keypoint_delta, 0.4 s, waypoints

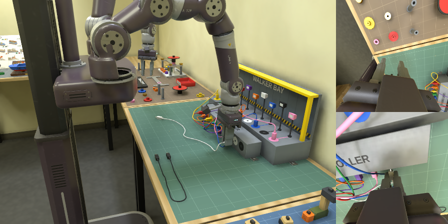R 220 490 899, 0 100 0, 28 0 -96, 12. L -115 355 1424, -6 100 -5, 98 5 -18, 36. Base. Camera 531, 0 38 92, 100 1 0

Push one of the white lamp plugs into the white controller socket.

R511500503503499489496499511 L500500500 B500500500
